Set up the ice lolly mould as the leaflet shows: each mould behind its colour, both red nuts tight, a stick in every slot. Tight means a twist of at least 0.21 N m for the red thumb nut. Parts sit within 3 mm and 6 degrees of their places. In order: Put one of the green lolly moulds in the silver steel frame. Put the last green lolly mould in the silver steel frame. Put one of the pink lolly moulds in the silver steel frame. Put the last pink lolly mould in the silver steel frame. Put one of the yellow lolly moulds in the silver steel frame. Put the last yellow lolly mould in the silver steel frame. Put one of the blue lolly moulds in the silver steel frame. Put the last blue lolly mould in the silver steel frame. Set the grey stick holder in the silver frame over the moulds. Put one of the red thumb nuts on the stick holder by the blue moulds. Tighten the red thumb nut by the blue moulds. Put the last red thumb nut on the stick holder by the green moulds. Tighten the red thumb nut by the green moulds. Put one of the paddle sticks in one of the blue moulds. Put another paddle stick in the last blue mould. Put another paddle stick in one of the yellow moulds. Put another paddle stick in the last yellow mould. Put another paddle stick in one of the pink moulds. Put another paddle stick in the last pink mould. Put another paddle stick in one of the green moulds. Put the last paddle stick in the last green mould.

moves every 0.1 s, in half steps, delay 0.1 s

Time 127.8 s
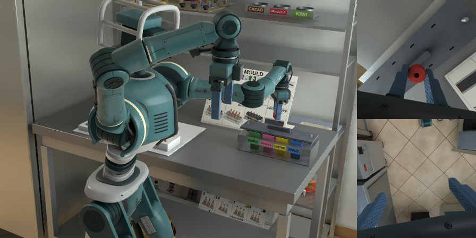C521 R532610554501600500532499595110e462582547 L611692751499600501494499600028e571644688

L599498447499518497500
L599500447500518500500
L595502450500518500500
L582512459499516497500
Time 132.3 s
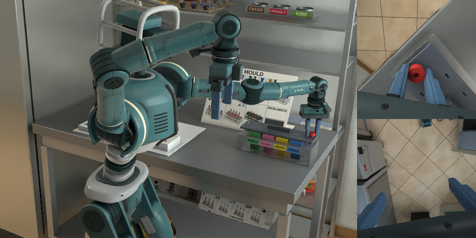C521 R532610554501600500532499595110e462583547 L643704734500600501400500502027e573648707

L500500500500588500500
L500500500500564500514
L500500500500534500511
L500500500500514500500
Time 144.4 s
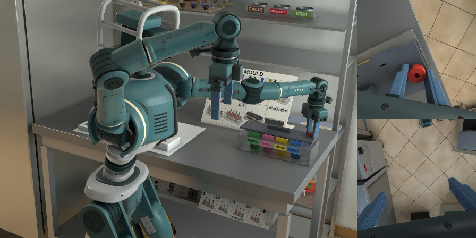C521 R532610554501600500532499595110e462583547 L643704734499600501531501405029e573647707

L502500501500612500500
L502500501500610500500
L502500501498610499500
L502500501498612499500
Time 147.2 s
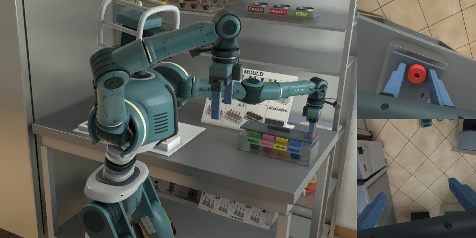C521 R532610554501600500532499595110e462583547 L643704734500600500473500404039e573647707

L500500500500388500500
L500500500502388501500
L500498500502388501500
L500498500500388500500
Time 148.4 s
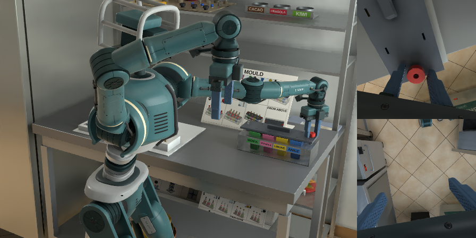C521 R532610554501600500532499595110e462583547 L643704734500600501584500554039e573646707

L500500500500388500500
L500500500500392500500
L500500500500412500500
L500500500500436500484
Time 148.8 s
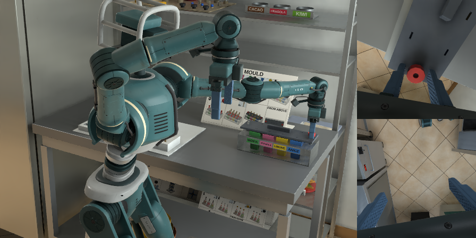C521 R532610554501600500532499595110e462583547 L643704734500600501522499598039e573646707

L500500500500466500500
L500500500500492500500
hold
hold
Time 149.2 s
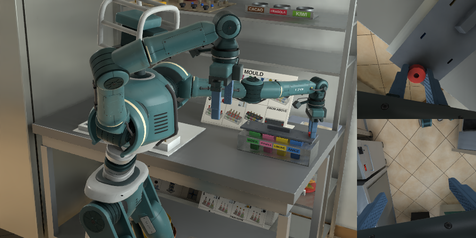C521 R532610554501600500532499595110e462583547 L643704734500600501501499600028e573646707

L499500502500544500500
L499500502500590500500
L499500502500610500500
L499500502500610500500
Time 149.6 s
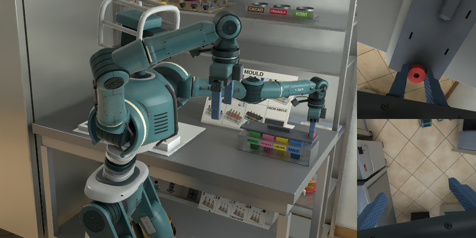C521 R532610554501600500532499595110e462583547 L643704734500600501541499591028e573646707

L499500502500612500500
L499500502500610500500e503508504
L499500502500612500500
L499500502500612500500
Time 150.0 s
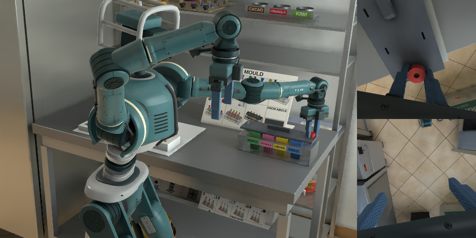C521 R532610554501600500532499595110e462582547 L643704734500600501594500534028e573647707

L499500502500610500500
L501500503500610500500
L501500503500612500500
L501502503500612500500
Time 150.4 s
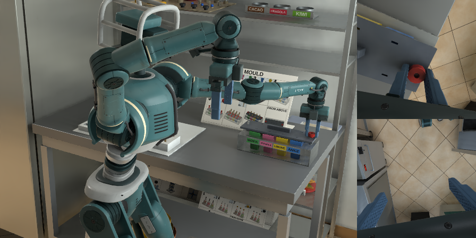C521 R532610554501600500532499595110e462582547 L643704734500600501590501456028e573647707

L500502500500610500500
L500502500500610500500
L498500499500610500500
L497500501500612500500
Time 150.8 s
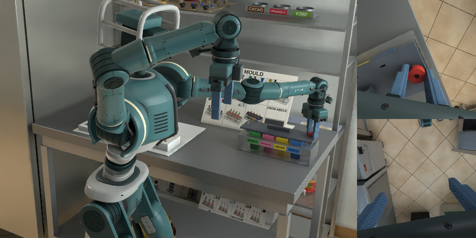C521 R532610554501600500532499595110e462582547 L643704734500600501531501405027e573647707

L497500501499612502500
L499500502499610502500
L499500502500612500500
L499500502500612500500
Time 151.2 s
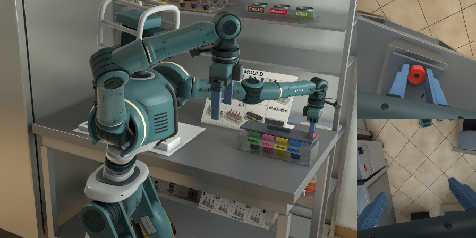C521 R532610554501600500532499595110e462582547 L643704734500600501453500412027e573647708

L499500502500610500500
L499500502500610500500
L498500504500612500500
L499500502500612500500
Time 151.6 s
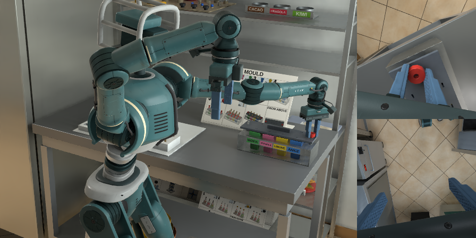C521 R532610554501600500532499595110e462582547 L643704734500600501404500473027e573648707

L501500503500610500500
L501500503500606500500
L501500503500588500500
L501500503500564500514
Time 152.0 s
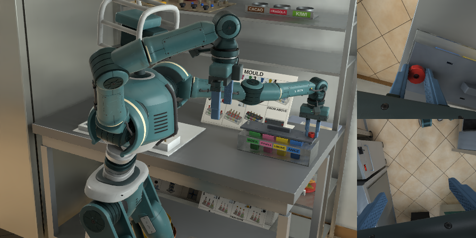C521 R532610554501600500532499595110e462582547 L643704734500600501412500548027e573648707

L501500503500536500512
hold
hold
L500500500500492500500
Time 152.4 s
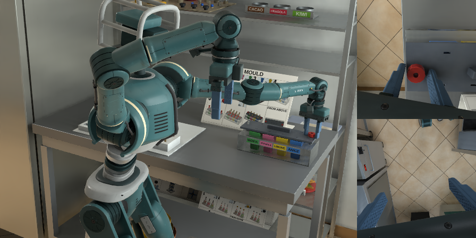C521 R532610554501600500532499595110e462582547 L643704734500600501425499566039e573648707

L500500500500456500500
L500500500500418500500
L501500498500398500500
L501500498500394500500
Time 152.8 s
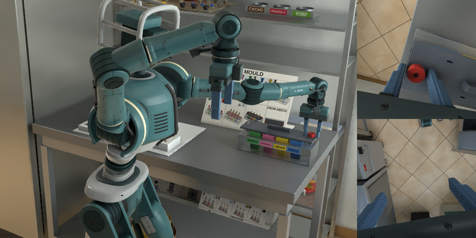C521 R532610554501600500532499595110e462582547 L643704734500600501405500533039e573648707

L500500500500394500500
L500500500500394500500
L500500500500394500500
L500500500500394500500
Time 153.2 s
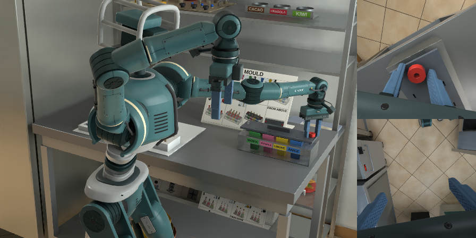C521 R532610554501600500532499595110e462582547 L643704734500600501409500458039e573647707

L500500500500394500500
L500500500500394500500
L500500500500394500500
L500500500502394501500
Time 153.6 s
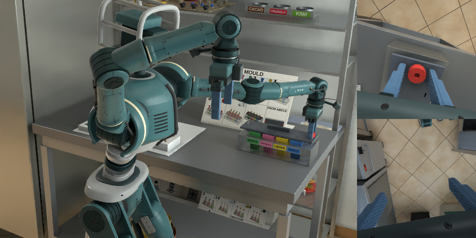C521 R532610554501600500532499595110e462582547 L643704734500600500464500407039e573647707

L500500500502394501500
L500500500500392500500
L500500500500392500500
L500500500500394500500
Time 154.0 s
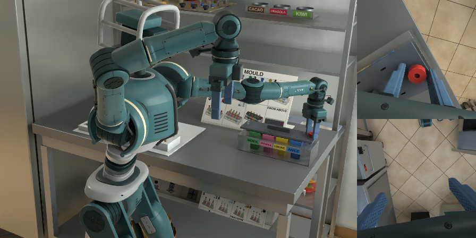C521 R532610554501600500532499595110e462582547 L643704734500600501539501408039e573647707

L502500501500394500500
L502500501500394500500
L500500500502394501500
L500500500502394501500
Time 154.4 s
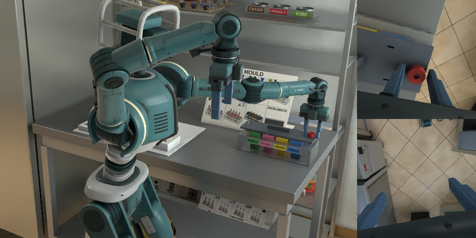C521 R532610554501600500532499595110e462582547 L643704734500600500592500461039e573647708

L500500500500394500500
L500500500500394500500
L500500500500394500500
L500500500500396500500
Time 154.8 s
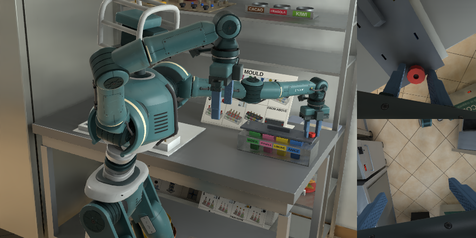C521 R532610554501600500532499595110e462582547 L643704734500600501593500536039e573646708

L500500500500414500500
L501500498500436500479
L500500500500468500500
hold
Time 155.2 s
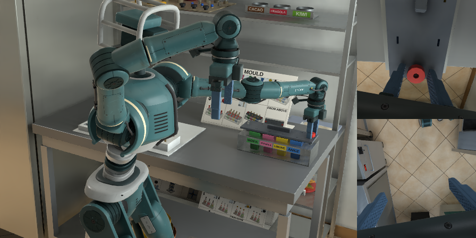C521 R532610554501600500532499595110e462582547 L643704734500600501560500580039e573646708

L498500499500502500500
hold
L500500500
hold
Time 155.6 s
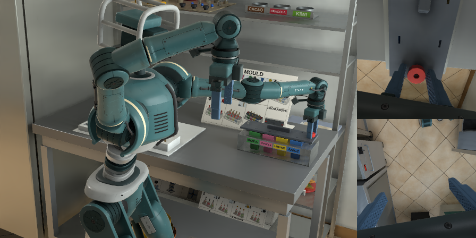C521 R532610554501600500532499595110e462582547 L643704734500600500560500580028e573646707

hold
hold
L500500500500542500500
L499500502500582500500
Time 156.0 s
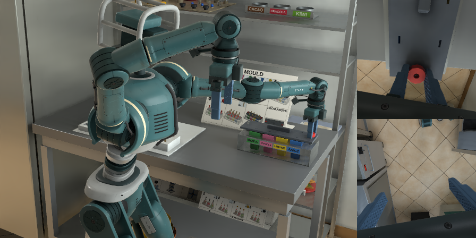C521 R532610554501600500532499595110e462582547 L643704734500600500568500574027e573646707

L499500502500602500500
L499500502500602500500
L500500500500602500500
L500500500500602500500e501510503
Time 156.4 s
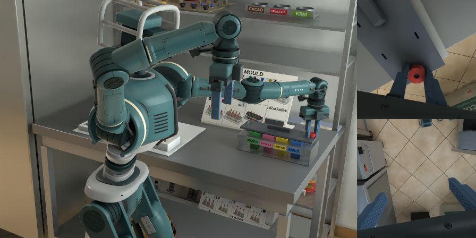C521 R532610554501600500532499595110e462582547 L643704734500600501598500518027e573646707

L499500502500602500500
L499500502500602500500
L499500502500604500500
L500500500500604500500
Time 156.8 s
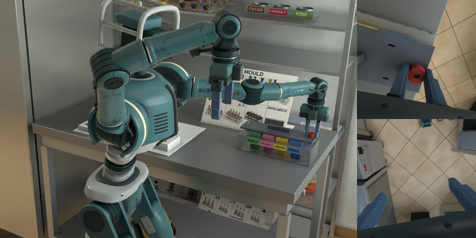C521 R532610554501600500532499595110e462583547 L643705734500600501585501447027e573648707

L500500500500602500500
L499500502500602500500
L499500502500604500500
L499500502500604500500
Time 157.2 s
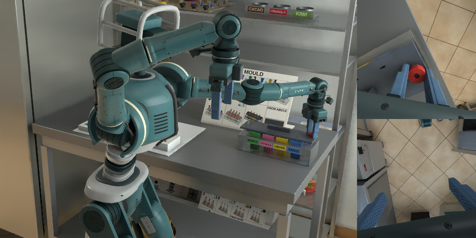C521 R532610554501600500532499595110e462583547 L643705734500600501517501401027e573648707

L500500500500602500500
L500500500500602500500
L500500500499604502500
L499500502499600502500
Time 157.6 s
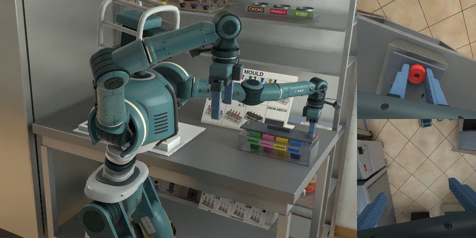C521 R532610554501600500532499595110e462583547 L643705734500600501454501411027e573648707

L499500502500578500500
L499500502498552499500
L500500500500526500500
L500500500500510500500
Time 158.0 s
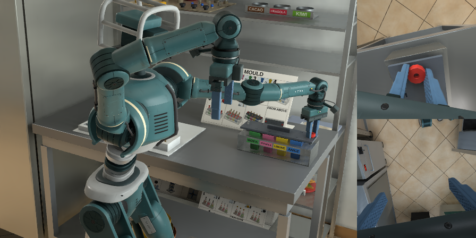C521 R532610554501600500532499595110e463583547 L643705734500600501417501445027e573648707

hold
hold
L499500502500532500500
L499500502500560500500
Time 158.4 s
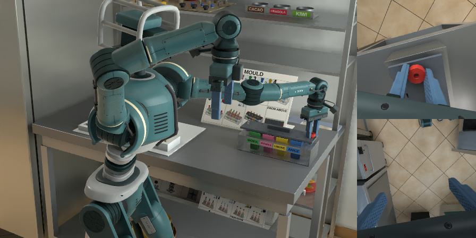C521 R532610554501600500532499595110e462583547 L643705734500600501415500447027e573648707

L499500502499548502500
hold
hold
L500500500500500500500
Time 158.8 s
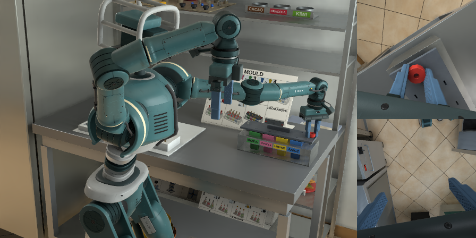C521 R532610554501600500532499595110e462583547 L643705734500600501404500473027e573648707

hold
hold
L499500502500528500500
L499500502499550502500
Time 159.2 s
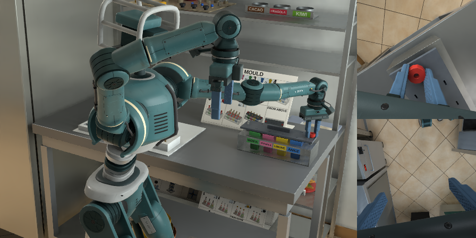C521 R532610554501600500532499595110e462583547 L643705734500600501402500480027e573648707

L499500502499540502500
hold
hold
hold
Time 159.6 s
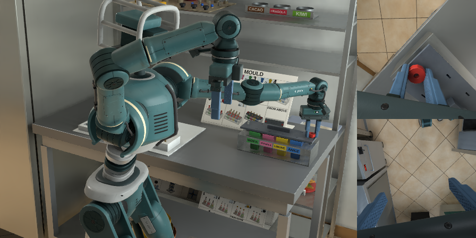C521 R532610554501600500532499595110e462583547 L643705734500600501400500497027e573648707

L499500502500528500500
L499500502500550500500
L500500500499540502500
hold
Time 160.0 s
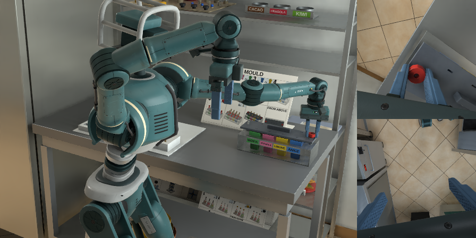C521 R532610554501600500532499595110e462583547 L643705734500600501402500519027e573648706

hold
hold
L499500502500528500500
L499500502500550500500
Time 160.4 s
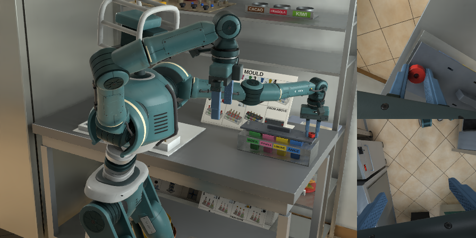C521 R532610554501600500532499595110e462583547 L643705734500600501403500524027e573648707

L499500502500540500500
hold
hold
hold
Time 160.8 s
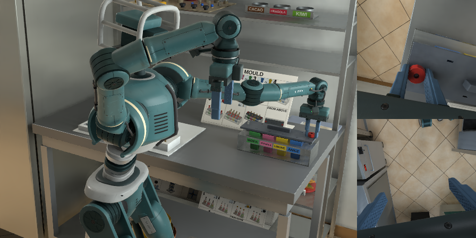C521 R532610554501600500532499595110e462583547 L643705734500600501411500546027e573648707

L500500500500526500500
L500500500500550500500
L499500502500540500500
hold
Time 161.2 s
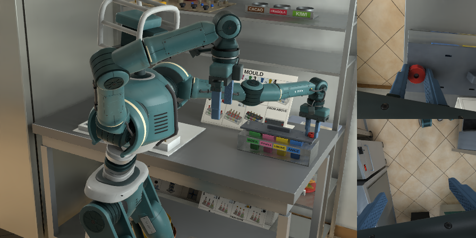C521 R532610554501600500532499595110e462583547 L643705734500600501423500564027e573648707

hold
hold
L500500500500500500515
L500500500500500500512
